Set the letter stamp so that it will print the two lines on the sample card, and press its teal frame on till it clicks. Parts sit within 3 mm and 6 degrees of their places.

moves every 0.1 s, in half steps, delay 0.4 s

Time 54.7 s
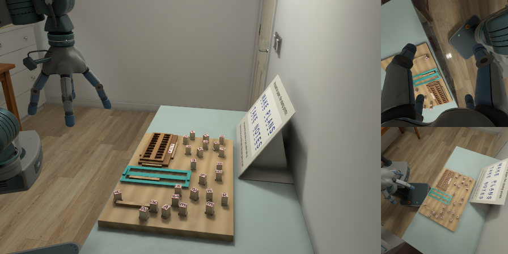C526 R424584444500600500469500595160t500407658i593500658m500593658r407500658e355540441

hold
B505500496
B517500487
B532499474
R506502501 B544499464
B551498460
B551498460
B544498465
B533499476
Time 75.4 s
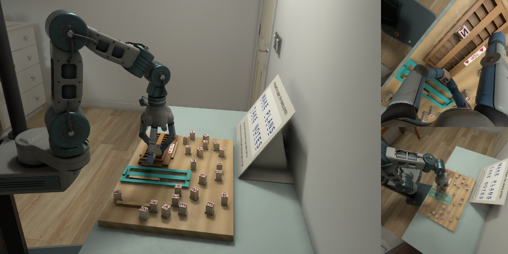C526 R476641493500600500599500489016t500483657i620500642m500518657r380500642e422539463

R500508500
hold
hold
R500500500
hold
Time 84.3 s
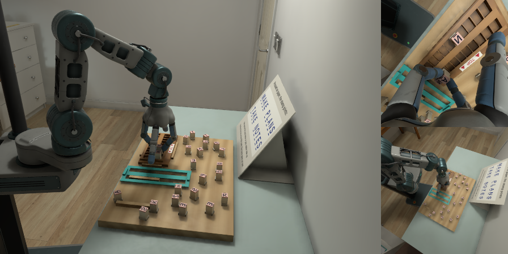C526 R477643497500600500599500488017t500482657i620500642m500518657r380500642e425539466

R500502500
hold
hold
hold
Rm500499500
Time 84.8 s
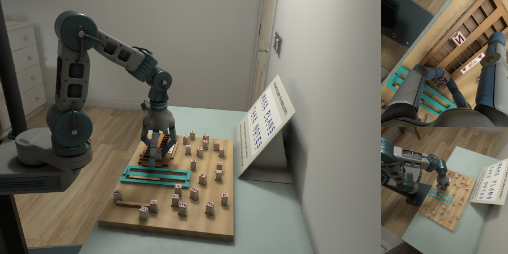C526 R477646497500600500599500489017t500482657i620500642m500518657r380500642e426540467

Rt500499500m500499500
Rt500498500m500502500
hold
hold
Ri502500499r499500499
R500496500t500499500i503500497m500501500r497500498
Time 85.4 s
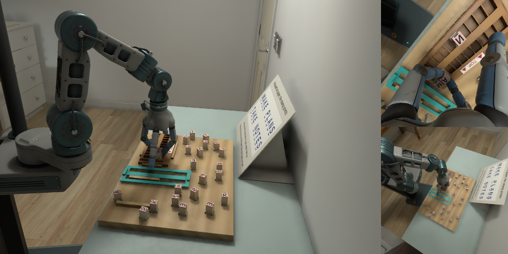C526 R477646497500600500599500489018t500481657i620500642m500518658r380500642e426540467

R500486500r497500497
R500476500t500498500i503500497m500502500
R499468498r498500498
R500466487
R503470470
R503482443
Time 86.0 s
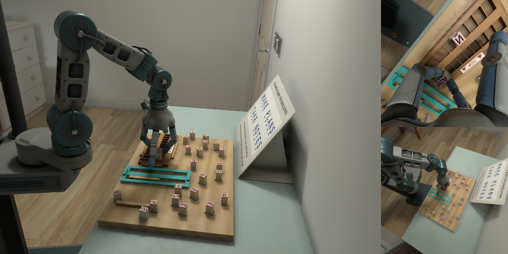C526 R477644497500600500599500489022t500479657i622500640m500520657r378500640e424539466

R504492415500502500500
R506498394
R506500381498502501500
R505500376498504501500
R505500376
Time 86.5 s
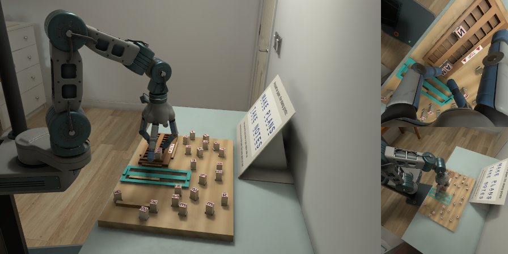C526 R477637489500600500599500489025t500478657i624500638m500522657r376500639e418539460

R505500376
R507500375500502500500
R507502382e506504461
R506508394499504498500e510506463
R504514418e511506472
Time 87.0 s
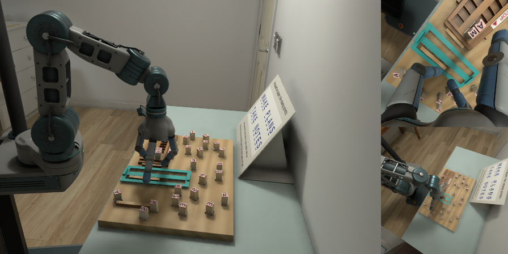C526 R478637457500600500599500486025t500478657i624500638m500522657r376500638e414539450

R502518446e513506480
R501518472
R502514489
R502508499
R500504503
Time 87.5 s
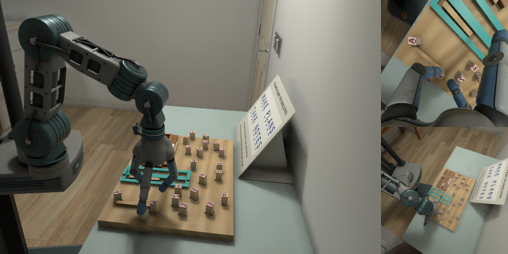C526 R480639430500600501599500484025t500478657i624500638m500522657r376500638e417540442

hold
hold
hold
hold
R497512500
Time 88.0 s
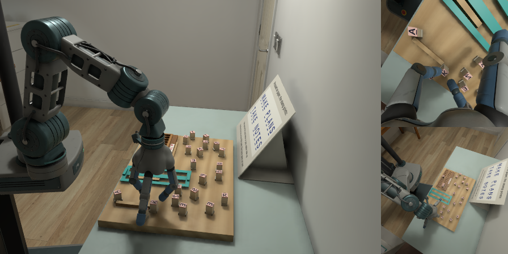C526 R480641427500600500599500484025t500478657i624500638m500522657r376500638e418541441

R496522501
R497530500
R500530500
R500522500
R500512500t500504500m500495500
R498504501
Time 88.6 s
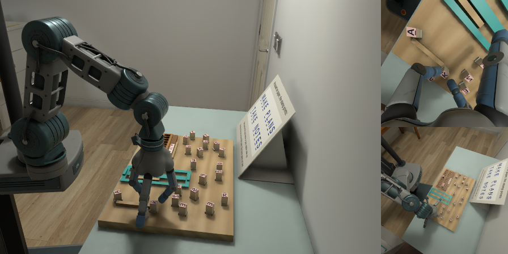C526 R479645428500600500599500484025t500478657i624500638m500522657r376500638e420541441

Rt500504500m500495500
Rt500504500m500495500
Rt500501500m500498499
Ri499500501m500497498r501500501
R500498500t500500499i498500502r502500502
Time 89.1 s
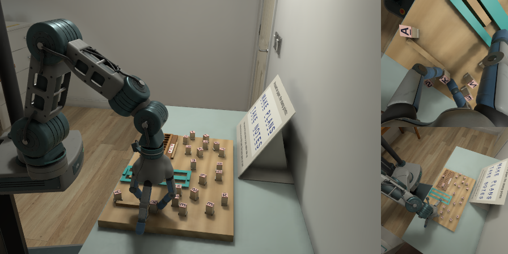C526 R479649428500600500599500484018t500481657i624500638m500518658r376500638e422542441

R500486500i497500502
R500468500i498500502m500499499r502500502
R500450503i498500502
R501440512i497500503
R501446534i498500501
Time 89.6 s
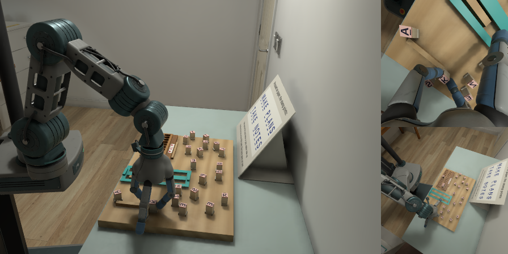C526 R479648428500600500599500484017t500481657i623500639m500517657r377500640e421542441

R498460564
R497478597500498503500i501500499
R497492620
R497500634500496500500
R495502641
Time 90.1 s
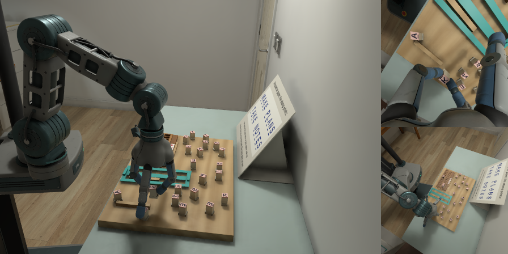C526 R479635432501600500599499484017t500482657i619500642m500518657r379500641e414539445

R496500642e515500531
R496500642501496502500
R496502635
R497502630
R497504607503498500500
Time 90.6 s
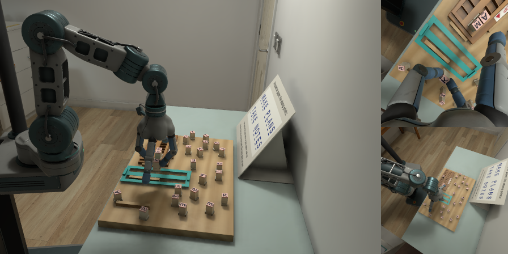C526 R478634466501600499599499486017t500482657i620500642m500518657r379500641e414538454

R497504577
R498504541502498499500
R500504517
hold
R500500500
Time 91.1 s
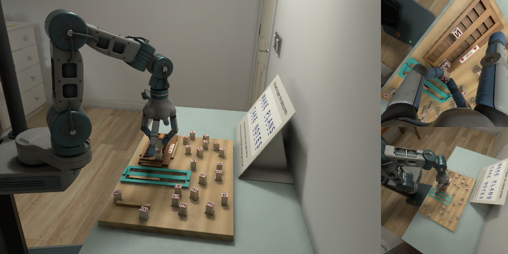C526 R477634498500600499599500488017t500482657i620500642m500518657r379500641e422539466

hold
hold
hold
hold
Rt500502499
hold
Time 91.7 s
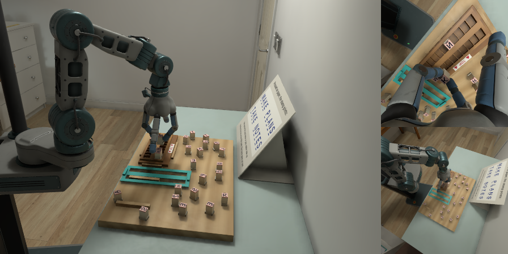C526 R477635502500600500599500489017t500482657i620500642m500518657r379500641e423539467

hold
R498508501t500501500
R498518501
R498528501
R500530500
R500530500
